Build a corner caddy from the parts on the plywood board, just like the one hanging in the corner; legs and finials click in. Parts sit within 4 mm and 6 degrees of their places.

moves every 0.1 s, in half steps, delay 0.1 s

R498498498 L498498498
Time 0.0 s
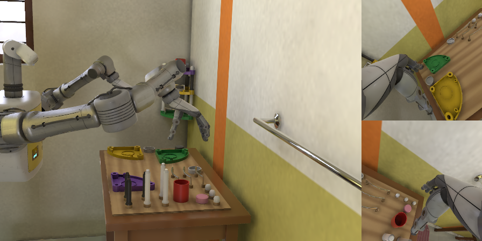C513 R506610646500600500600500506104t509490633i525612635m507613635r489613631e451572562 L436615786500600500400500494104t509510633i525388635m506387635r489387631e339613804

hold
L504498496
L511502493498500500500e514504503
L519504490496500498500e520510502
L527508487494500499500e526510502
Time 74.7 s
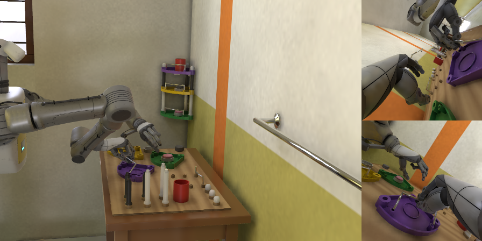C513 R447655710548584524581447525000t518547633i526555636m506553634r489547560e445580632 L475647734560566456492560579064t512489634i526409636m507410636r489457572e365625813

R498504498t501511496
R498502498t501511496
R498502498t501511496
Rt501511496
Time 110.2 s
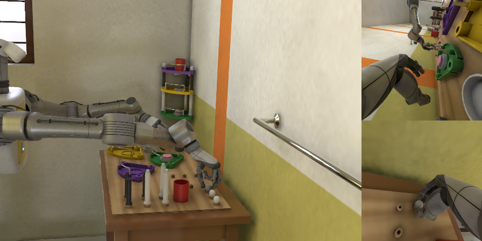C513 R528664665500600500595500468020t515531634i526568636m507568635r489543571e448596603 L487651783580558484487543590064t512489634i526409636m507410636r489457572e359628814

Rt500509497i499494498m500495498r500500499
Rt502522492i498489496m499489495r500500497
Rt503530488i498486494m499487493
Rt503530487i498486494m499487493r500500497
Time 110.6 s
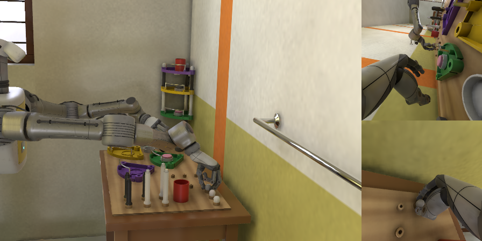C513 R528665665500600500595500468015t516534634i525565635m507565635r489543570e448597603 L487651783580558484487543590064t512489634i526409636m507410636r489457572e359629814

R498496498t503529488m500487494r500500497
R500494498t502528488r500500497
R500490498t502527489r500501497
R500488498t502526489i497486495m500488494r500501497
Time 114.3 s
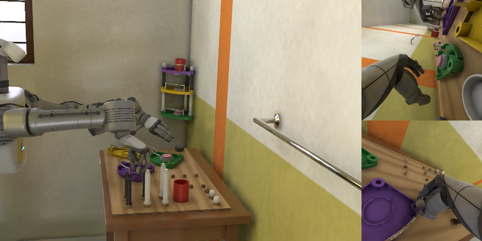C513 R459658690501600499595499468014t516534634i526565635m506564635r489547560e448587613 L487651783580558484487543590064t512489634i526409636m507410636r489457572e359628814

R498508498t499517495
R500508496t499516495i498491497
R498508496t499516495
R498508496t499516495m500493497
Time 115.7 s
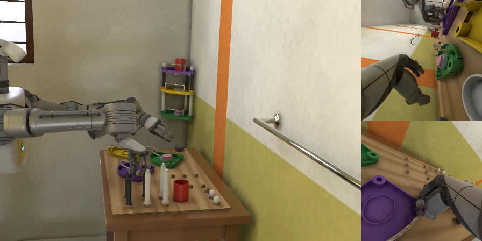C513 R459661690501600499595498468015t516534634i526565635m506564635r489547560e448589614 L487651783580558484487543590064t512489634i526409636m507410636r489457572e359628814

Rt500499500i500501500m500501500
hold
Ri499501500m500501500
Rt500499500m500501500
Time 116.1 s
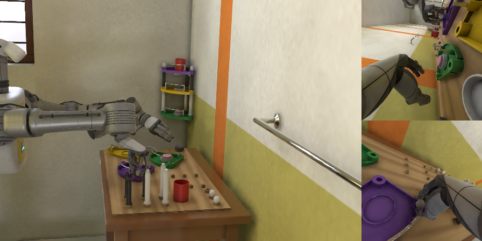C513 R459661690501600499595498468018t516532634i526567636m506566635r489547560e448589614 L487651783580558484487543590064t512489634i526409636m507410636r489457572e359628814

Rt500497500i500503500m500503500
Rt499493500i500508500m500509500r500498503
Rt499491500i500510500m500511500r500497507
Rt499491500i500508500r500497507
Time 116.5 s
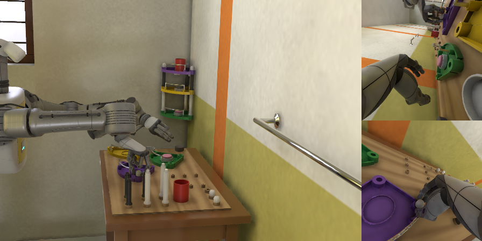C513 R459661690501600499595498468028t515528634i526573636m506572635r489546562e448589614 L487651783580558484487543590064t512489634i526409636m507410636r489457572e359628814

Rt499493500r500499506
R498498498t499495500r500500504
Rt499496500r500500503
hold
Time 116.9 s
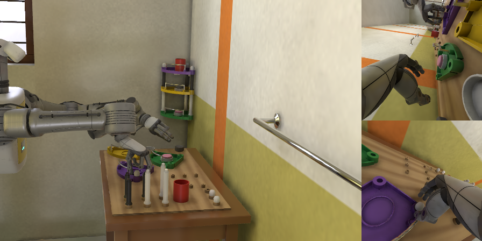C513 R459661690501600499595498468041t514521634i526579636m506578635r489544570e448589614 L487651783580558484487543590064t512489634i526409636m507410636r489457572e359628814

R498496498
R498484498t500499500r500500501
R502466496
R513440489500502500500t500503500
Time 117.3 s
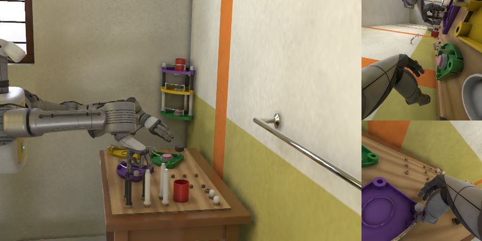C513 R459659690501600499595498468043t513519634i526579636m506578635r489544571e448588614 L487651783580558484487543590064t512489634i526409636m507410636r489457572e359628814

R530424479500506500500t501504500
R565428462500508500500e492456459
R595448445500510500500e491468449
R614470433502512500500
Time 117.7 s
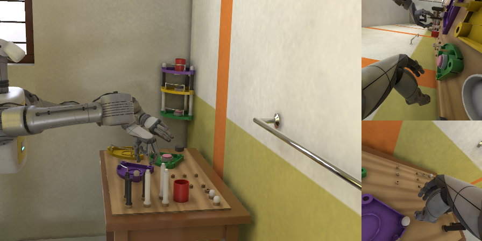C513 R469645685501600499593498464040t514522634i526579636m506578635r489544571e447580608 L487651783580558484487543590064t512489634i526409636m507410636r489457572e359628814

R618488431502512500500
R622500428502514500500
R622502428500514500500e500516478
R620504428500514498500e501514488
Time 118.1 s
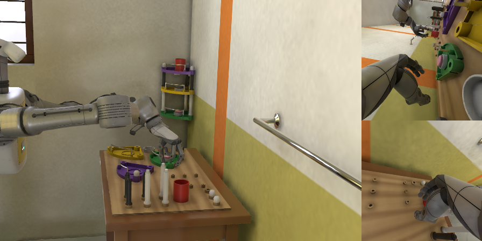C513 R494643671499600499589500455039t514523634i526579636m506578635r489544572e445580598 L487651783580558484487542590064t512489634i526409636m507410636r489457572e359629814

R620504428502512498500e501516494
R620510428502512498500e505524506
R616516431502512498500e508532517
R591538445500508496500e510540525
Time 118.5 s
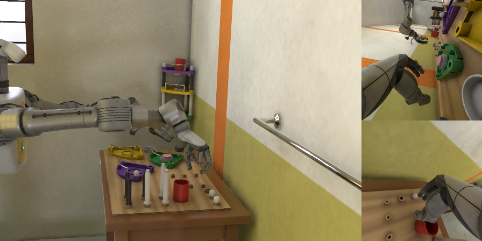C513 R519644657498600500585501447039t514523634i526579636m506578635r489544572e446582596 L487651783580558484487542590064t512489634i526409636m507410636r489457572e359629814

R563558462500506496500e508548523
R530556481e505544516
R509542493e503530510
R498522500
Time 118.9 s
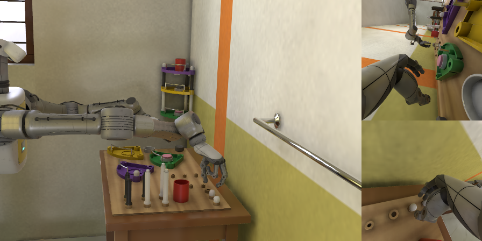C513 R531654650499600500583501444039t514523634i526579636m506578635r489544572e447590599 L487651783580558484487542590064t512489634i526409636m507410636r489457572e359628814

R496510500
R498502498
hold
hold
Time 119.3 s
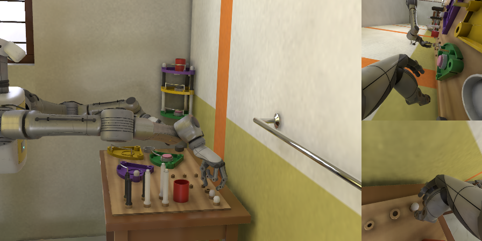C513 R531657650500600500583500444039t514523634i526579636m506578635r489544572e447591599 L487651783580558484487543590064t512489634i526409636m507410636r489457572e359628814

hold
R498516498t500503500i500496500m501496500
R498534498t501506500i500493500m501493500
R498538498t501509500i500490500m500490500
R500530498t502510500i500494500m500495500
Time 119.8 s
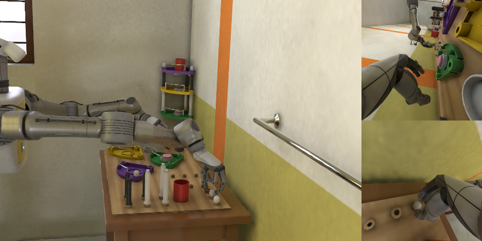C513 R531661650500600500583500444030t515527634i526573636m507573636r489544572e447593600 L487651783580558484487543590064t512489634i526409636m507410636r489457572e359628814

R498516498t501505500i500494500m500494500
R498506498t500503500i500495500m500496500
Rt500505498i499496498m500497498r500500499
Rt501518494i498492497m499493496r500500497
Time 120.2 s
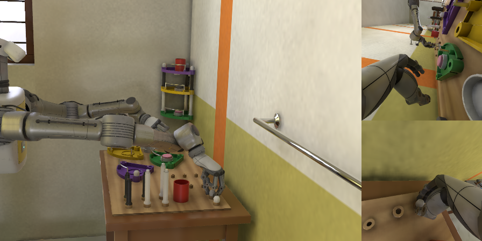C513 R531664650500600500583500444018t516532634i526567636m507566636r489544571e448596600 L487651783580558484487543590064t512489634i526409636m507410636r489457572e359628814

R498500498t503529489i498487495m499488494
Rt503529488i498486495r500500497
Rt503530487i498483494m500486494r500500497
R500496498t503530488i497483494r500500497
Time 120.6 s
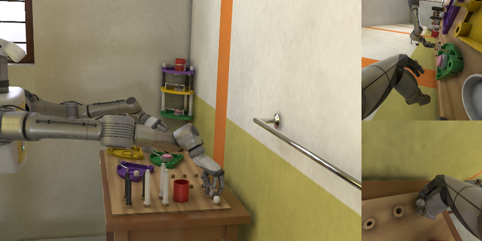C513 R531665650500600500583500444014t516536633i526566635m506565634r489544568e448596600 L487651783580558484487543590064t512489634i526409636m507410636r489457572e359628814

R500492498t503529488m499486494r500500497
R500490498t502527489i497485494m499487494r500501497
R498486498t502524491i498487495m499489495r500501497
R498484498t501517494i498490497m500493497r500501497
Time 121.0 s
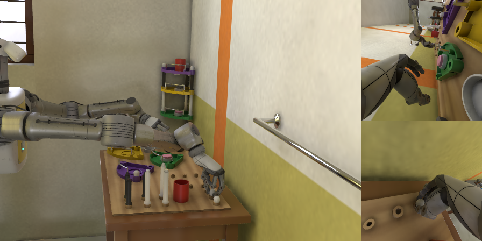C513 R531664650500600500583500444014t516535633i526566635m507565635r489544564e447596600 L487651783580558484487543590064t512489634i526409636m507410636r489457572e359628814

R498484498t500515495i498491497m499494497r500501497
R498484498t500515495
R498478498t501516495m500493497r500501499
R494468501t501520493i498489496m500492497
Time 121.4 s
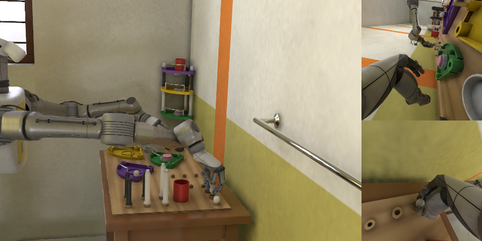C513 R531661651500600500583500444014t516535633i526566635m506565634r489546560e447594600 L487651783580558484487543590064t512489634i526409636m507410636r489457572e359628814

R485452513t501523492i498487496m500490496r500501500e499472508
R471440531t501524491i498487495e499464514
R447440557t501525491i498486495m499489496e500468522
R427454581t501524491e501476534
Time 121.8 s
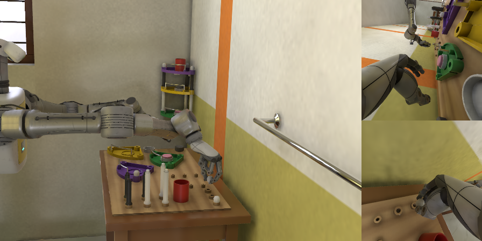C513 R527651655500600500583500444014t516535633i526566635m507565635r489547560e447589600 L487651783580558484487543590064t512489634i526409636m507410636r489457572e359628814

R415476597t501523492m500490496e503484548
R413490601t501522492i497488496m500491496e504492560
R411500601t501520493m500492496e502496566
R411500601t500519494i497489497m500493497
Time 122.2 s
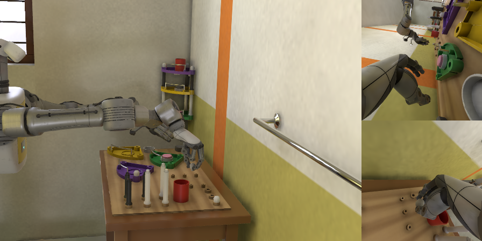C513 R510646675501600500583500444014t516535634i526566635m506564635r489547560e447584607 L487651784580558484487543590064t512489634i526409636m507410636r489457572e359628814

R411500601t500517494m500494497
R411500601t500517494i498490496
R413500599t500516495i498490496e492504587
R413502599t500515496m500494498e487502592
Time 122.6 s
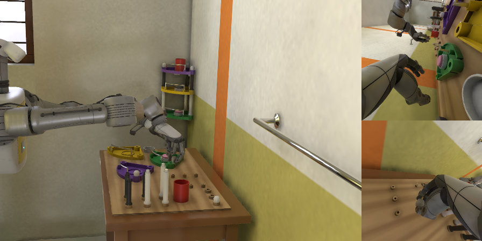C513 R492646696500600500583500444014t516535633i526566635m507564635r489547560e447584621 L487651783580558484487543590064t512489634i526409636m507410636r489457572e359628814

R413506599t500518494i498489496m500493497e479492596
R415514595t500520493i498488496e473488597
R431528577t500519494e474498587
R449544555t500519494e482526562
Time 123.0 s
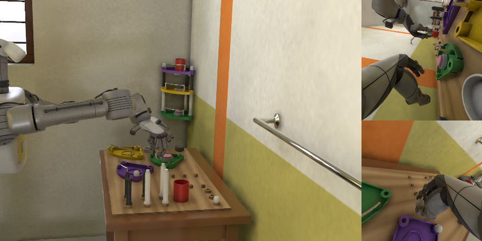C513 R474649716500600500583500444014t516535634i527566635m507564635r489547560e443582640 L487651784580558484487543590064t512489634i526409636m507410636r489457572e359628814

R473544529t500518494i497489496e490532539
R491534509t500518494
R498518498t500518494
Rt500518494
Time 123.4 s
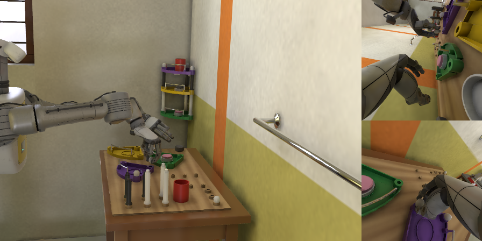C513 R470657722500600500583500444014t516535634i526566635m507564635r489547560e440586649 L487651783580558484487543590064t512489634i526409636m507410636r489457572e359629814

Rt500518494
Rt500518494
Rt500518494
Rt500518494
Rt500518494
Rt500518494
R498500496t500518494
R495500492500500498500t500518494
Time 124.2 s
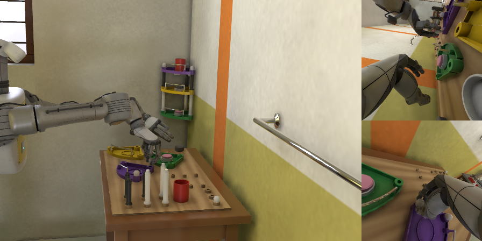C513 R470658722500600500583500444014t516535634i526566635m507564635r489547560e441587649 L487651783580558484487543590064t512489634i526409636m507410636r489457572e359629814

R493498491t499518494
R493502493498500498500t499518494
R496506496t499518494
R498508498t499518494
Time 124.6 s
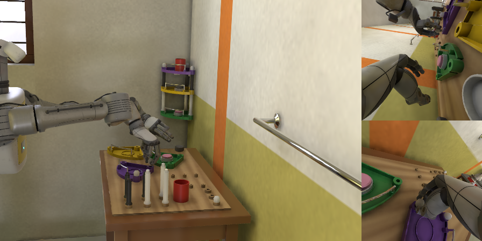C513 R469658721501600499583499444014t516535634i526566635m507564635r489547560e441587648 L487651783580558484487543590064t512489634i526409636m507410636r489457572e359629814

R500506498t499518494
R500506496t499518494
R498506496t499518494
R498504498t499518494
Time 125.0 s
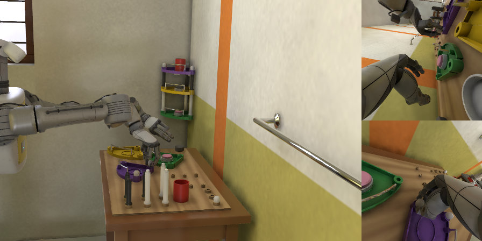C513 R469660720501600499583499444014t516535634i526566635m507564635r489547560e441588649 L487651783580558484487543590064t512489634i526409636m507410636r489457572e359629814

R498502498t499518494
Rt499518494
Rt499518494
Rt499518494
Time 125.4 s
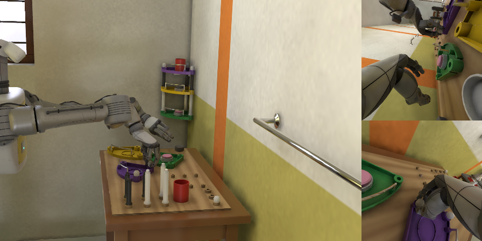C513 R469661721501600499583499444014t516535634i526566635m507564635r489547560e441589649 L487651783580558484487543590064t512489634i526409636m507410636r489457572e359629814

Rt499518494
Rt499518494
Rt499518494
Rt499514496i498491497m500495498
Rt500505499i499497499m500498499
Rt500499500i500501500m500501500
hold
Ri500501500m500501500
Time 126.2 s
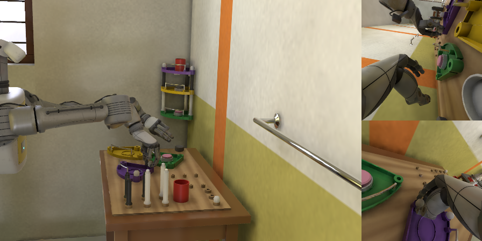C513 R469661721501600499583499444017t516533634i526567635m507566635r489547560e441589649 L487651783580558484487543590064t512489634i526409636m507410636r489457572e359629814

Rt500500499i500501500m500501500
Rt500498500i500503500m500503500
Rt499493500i500507500m500509500r500499503
Rt498490500i500509500m500511500r500499506
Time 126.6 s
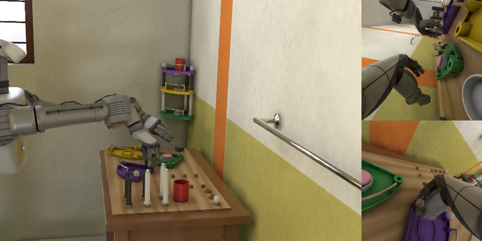C513 R469661721501600499583499444021t515532634i526570635m507568635r489547560e441589649 L487651783580558484487543590064t512489634i526409636m507410636r489457572e359629814

Rr500499506
Rt499496500m500504500r500499506
Rr500498505
hold
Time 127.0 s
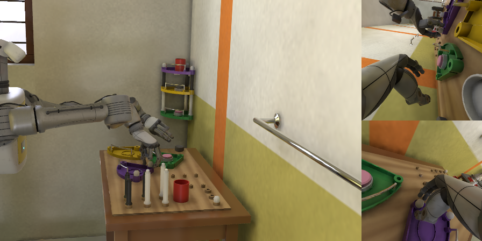C513 R469661721501600499583499444039t514522634i526578636m507578635r489545568e441589649 L487651783580558484487543590064t512489634i526409636m507410636r489457572e359629814

Rr500499502
R498496498
R498482498
R500464496
R509440485
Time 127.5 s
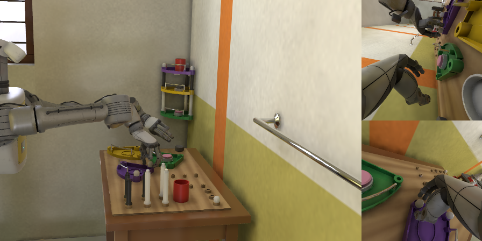C513 R469660721501600499583499444040t514522634i526578636m507578635r489543571e441588649 L487651783580558484487543590064t512489634i526409636m507410636r489457572e359629814

R521424468502498500500
R542424438502494500500e514450436
R562438412500492500500
R576460394500492502500
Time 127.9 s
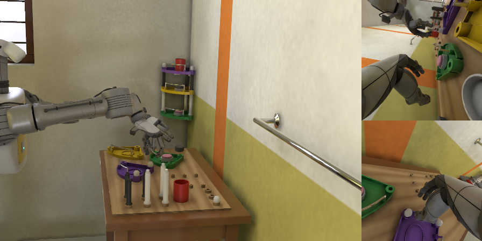C513 R473646714501600500584499446040t514522634i526578636m507578635r489543571e443580640 L487651783580558484487543590064t512489634i526409636m507410636r489457572e359628814

R582480390500492502500
R584490388500490500500e510498399
R582492388500490500500e505498405
R580494386500490500500e499498408
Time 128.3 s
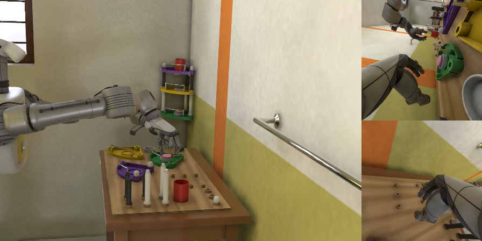C513 R490641693500600500587499451040t514522634i526578636m507578635r489543571e446576618 L487651783580558484487543590064t512489634i526409636m507410636r489457572e359628814

R582494386500490500500
R582492388502490498500
R582492386502490498500
R582494386500490500500e490508437
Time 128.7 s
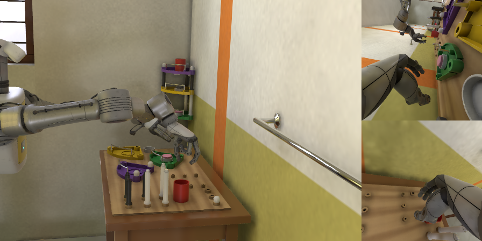C513 R508640670500600500591500458040t514522634i526578636m507578635r489543571e445576599 L487651783580558484487543590064t512489634i526409636m507410636r489457572e359629814

R582500386500492500500e489508447
R580514392502492498500
R573534399502492498500
R555560424
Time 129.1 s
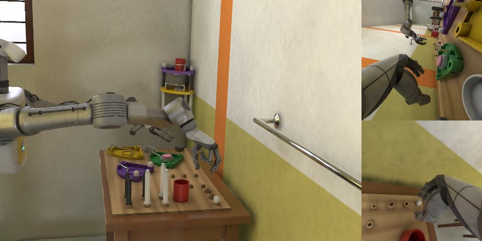C513 R525640647499600500593500464040t514522634i526578636m507579635r489543571e443578586 L487651783580558484487543590064t512489634i526409636m507410636r489457572e359629814

R534574453500496498500
R512566481e506538503
R502546496
R496522502
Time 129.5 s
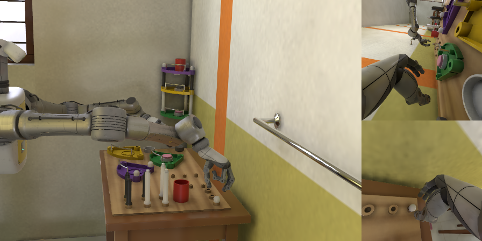C513 R534654635499600500595501468040t514522634i526578636m507579635r489543571e443587583 L487651783580558484487542590064t512489634i526409636m507410636r489457572e359628814

hold
hold
hold
hold
R500516498t500503500i499496500m500497500
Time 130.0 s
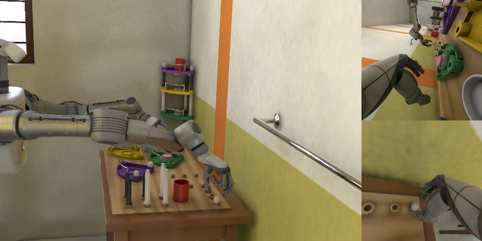C513 R534657636500600500595500468040t514522634i526578636m507579635r489543571e443588583 L487651783580558484487543590064t512489634i526409636m507410636r489457572e359628814

R500534500t501506500i499492500m500493500
R498540500t501509500i500490500m500490500
R498528500t502510501i500494500m500490500
R498516498t501508501i500494500m500495500
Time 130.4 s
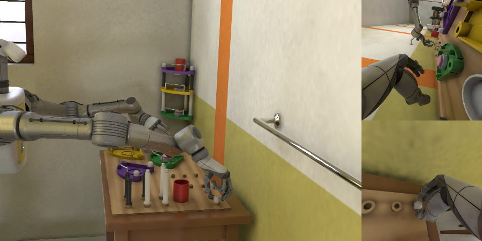C513 R534662636500600500595500468027t515528634i525570636m507572635r489543571e444592584 L487651783580558484487542590064t512489634i526409636m507410636r489457572e359628814

R498506498t500503500m500496500
R498502498t500505498i500497499m500497499
Rt501511496i499495498m500494498r500500497
Rt501512496
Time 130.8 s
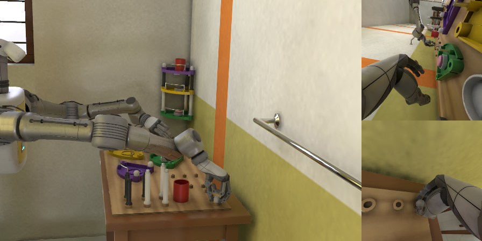C513 R534665636500600500595500468017t516533635i526566636m507566636r489543571e444593584 L487651783580558484487543590064t512489634i526409636m507410636r489457572e359628814

Rt501518494i499492497m499492496r500500497
R498498498t502523492i498489496m499490495r500500497
R498496498t502524491m499489495r500500497
R500492498t502525491i498488496m500488495r500500497
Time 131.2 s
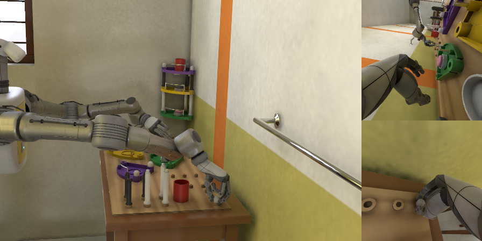C513 R534665636500600500595500468014t516535634i526565635m506565635r489543567e444593584 L487651783580558484487543590064t512489634i526409636m507410636r489457572e359628814

R500488498t502525491r500501497
R498484498t502525491r500501497
R498484498t501521493i498491497m500491496r500501497
R498484498t501519493r500501498
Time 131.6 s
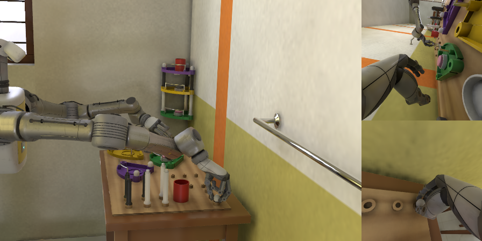C513 R534663636500600500595500468014t516535634i526565635m507565635r489544563e444592584 L487651783580558484487543590064t512489634i526409636m507410636r489457572e359628814

R498482498t501518494i498492497m499491496
R498476498t501517494m499492496r500502499
R496468500502498500500t501517494e500482504
R487448509502494500500t501518494m500491496e498468500
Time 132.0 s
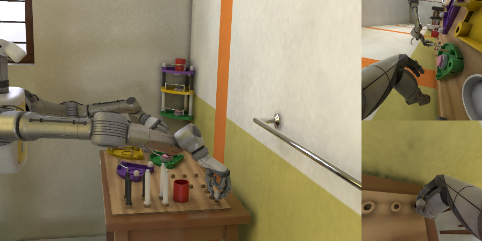C513 R534659636500600500595500468014t516535634i526566635m506565635r489546561e444591583 L487651783580558484487543590064t512489634i526409636m507410636r489457572e359628814

R474426523500492500500t501521493i498490497m500490496e496458500
R452418547500488500500t501523491i498489496m500489495e494454501
R428426569500484500500t501523491i498489496
R412446587500482500500t501522492
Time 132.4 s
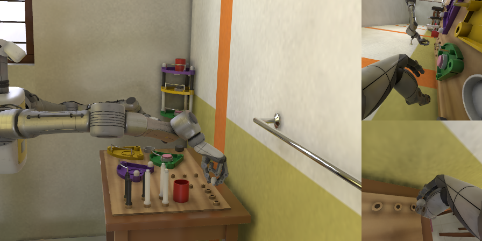C513 R529647641501600501596500473013t516536634i526565635m507566635r489547560e442582582 L487651783580558484487543590064t512489634i526409636m507410636r489457572e359629814

R404468593500480502500t501521492
R403488598500478502500t501521492e507484529
R401498600500476502500t501521492i498491497e510488537
R401502600498476502500t500520493e510490541
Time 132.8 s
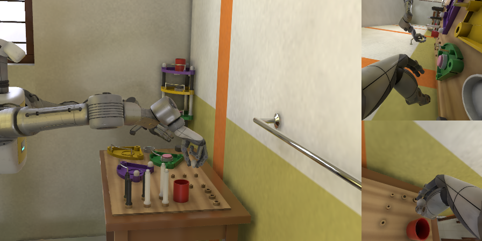C513 R510639660501600501599499487013t516536633i526565635m507566635r489547560e441576583 L487651783580558484487543590064t512489634i526409636m507410636r489457572e359629814

R401502600500476502500t500520493
R401502598500476502500t500520493
R399502598500474502500t500519493m499489495
R401502598500474502500t500519493e512498563
